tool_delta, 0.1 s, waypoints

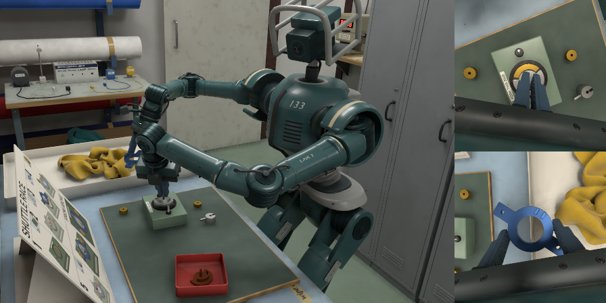R -279 547 1234, -31 92 -25, -60 2 80, 71. L -164 569 1036, 7 93 37, 99 0 -16, 5. Base. Camera 659, 1 39 92, 100 -3 0

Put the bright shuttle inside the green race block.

R501500501500500500490 L499500502500500499495 B499500500
